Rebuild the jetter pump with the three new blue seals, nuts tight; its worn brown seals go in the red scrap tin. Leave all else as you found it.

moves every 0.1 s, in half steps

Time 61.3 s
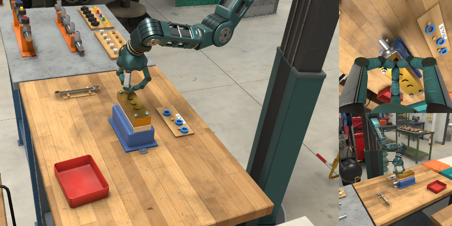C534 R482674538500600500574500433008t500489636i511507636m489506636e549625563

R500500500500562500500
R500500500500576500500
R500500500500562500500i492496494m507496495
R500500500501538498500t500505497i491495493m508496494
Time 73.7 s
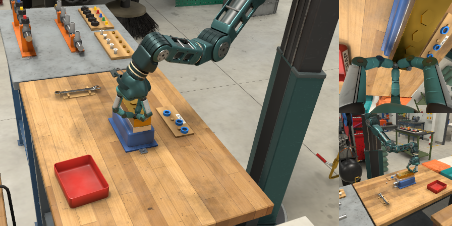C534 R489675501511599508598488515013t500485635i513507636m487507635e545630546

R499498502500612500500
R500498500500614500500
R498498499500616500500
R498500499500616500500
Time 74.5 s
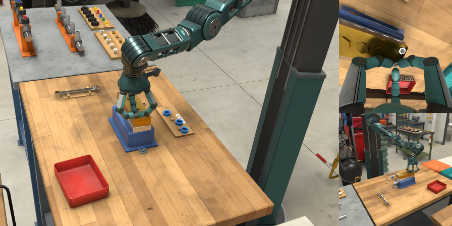C534 R488674501509599490523488404014t500485635i513508636m486508636e534609536

hold
hold
R502504501500498500500t500502501i498499501m502499500
R501504498500496500500t500504501i496498501m504498500
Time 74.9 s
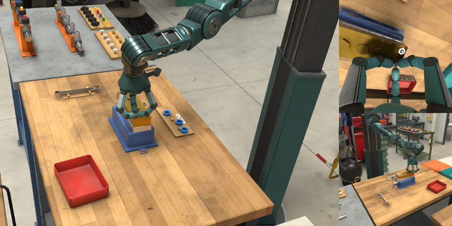C534 R489674501510599491523489403012t500486636i513507636m487507637e534608536

R501504498t500504501m504497500
R501504498498494499500t500504501i495497500m502499500
R500504500498478499500t500503497i495497496m505497496
R501506498500456500500
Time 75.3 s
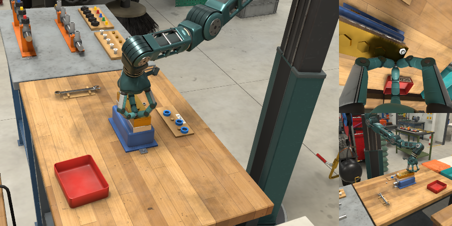C534 R489674501511599491534488407009t500488637i511506637m488507637e534609536

R500506497499426502500
R500504497497398500500
R501504498500386500500
R501504498502382501500t500505498i494497497m506496496
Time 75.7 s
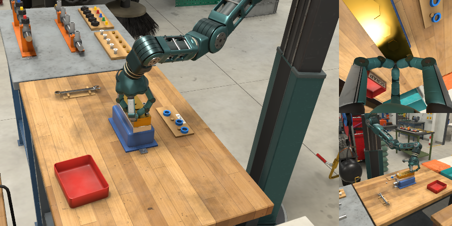C534 R489674501515599501588487454009t500488636i511506636m489507636e540620540

R501504498500382500500t500505497i494496496m507496495
R501504498499382502500
R503504500499384502500t500506496i492495494m508495494
R503504500499392502500
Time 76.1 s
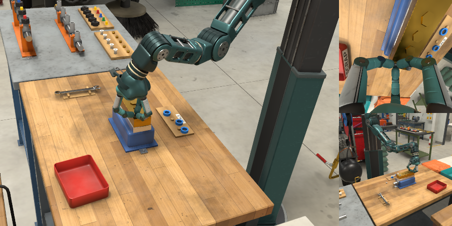C534 R489674501509599511592487536008t500488636i511506636m489506636e545630546

R501504498499430502500t500507496i491495494m509494494
Rt500508495i490494493m510494493
hold
Rt500509494i489493492m511493492
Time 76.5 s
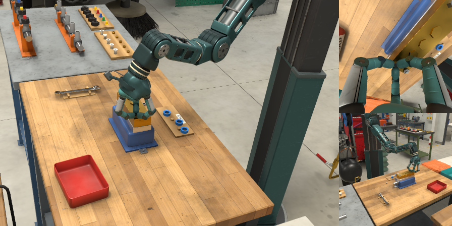C534 R489674501506599513583488554008t500488636i511506636m489506636e545632548

Rt500507496i491495494m508495494
Rt500502498i497498498m503498498
R500504500500504500500t500499500i501500500m499500500
R500504500500520500500t500498500m499501500
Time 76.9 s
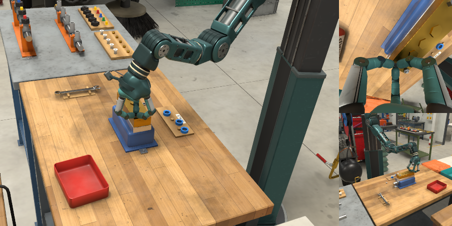C534 R489674501507599512585488551009t500487636i511506636m489506636e545632548

R500504500500542500500t500497500i502501500m498501500
R500504500500574500500i503501500m497502500
R500502500500602500500t500498500m498501500
R500500500502614501500
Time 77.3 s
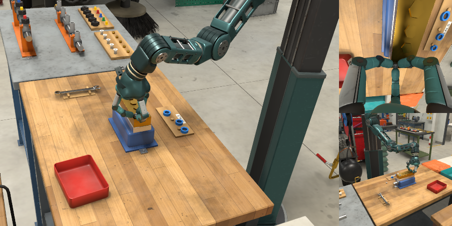C534 R489675501513599506599487493014t500484635i513508636m486508636e544628544

R499500502502616501500
R499500502500616500500
R499500502500616500500t500499501
R501502498500618500500
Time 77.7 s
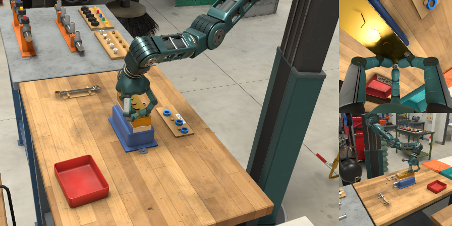C534 R489675501513599494557487419015t500484636i513508635m486508636e538617538

R500502500502610501500i501500501
R499500502502566501500t500500501
R503502503501524498500
hold
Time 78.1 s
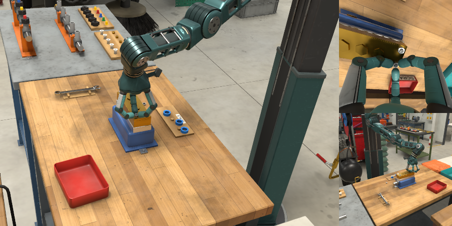C534 R489674501509599490519489403014t500485635i514508636m486508636e533607536

hold
Rt500501502i498499501m502499501
R500506497497496500500t500504501i496498500m504498500
Ri496498500m504498500
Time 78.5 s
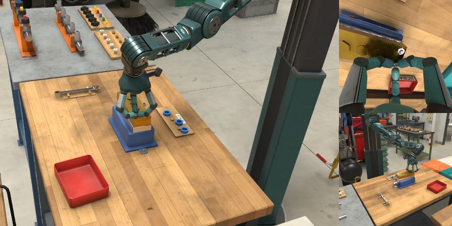C534 R489674501509599490520488403010t500488636i511507636m488507637e533607536

R500506497498492499500t500505500i496497500m500500499
R500506497498476499500t500503498i496497497m505497497
R500506497499456502500
R501506496499424502500
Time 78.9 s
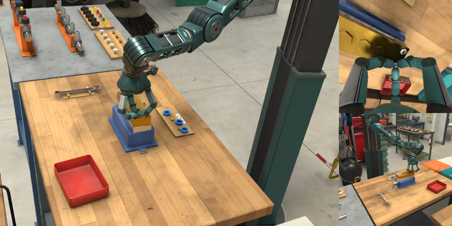C534 R489674501511599492542488410009t500488637i511506636m488507636e535610536

R501506496498396499500t500503497i495497497
R501506496498382499500t500504497i495497497m506497497
R503506497499380502500
R503506497499380502500t500505497i494496496m506496496
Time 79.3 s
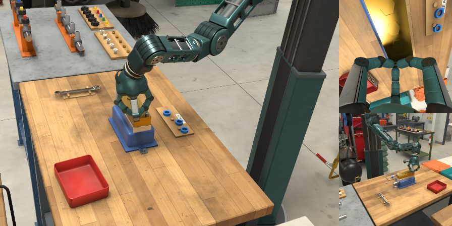C534 R489674501514599503595487472008t500488636i511506636m489506636e542623541

R503506497500380500500t500506496i493496495m507496495
R503506497499380502500
R503506500499388502500t500507495i492495494m508495494
R501506498499430502500
